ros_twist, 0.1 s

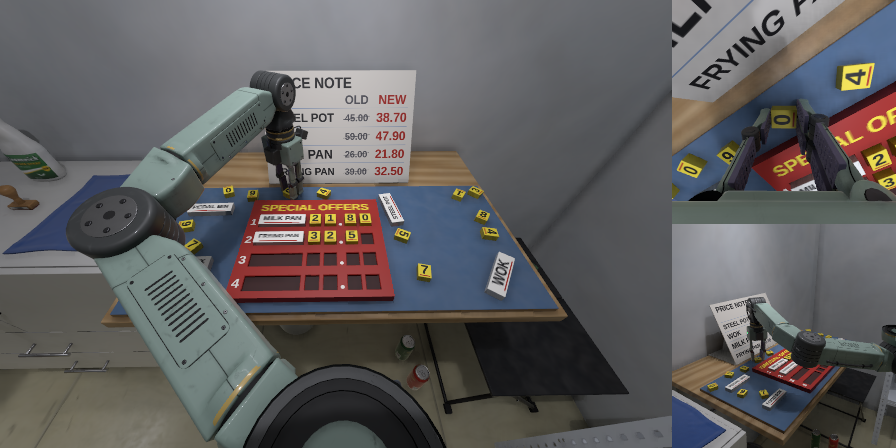R 773 173 38, 0 -1 -100, -49 -87 0, 31. Base. Head 4 46. Camera 236 6 460, 69 5 -72, 8 -100 0

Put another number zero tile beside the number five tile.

twist: {linear: {x: -0.018, y: -0.025, z: 0.107}, angular: {x: 0.00, y: 0.01, z: -0.17}}
gripper: {position: 0.000}
cmd_vel: {linear: {x: 0.000, y: 0.000}, angular: {z: 0.00}}
head: {pan: 0.00, tilt: 0.00}
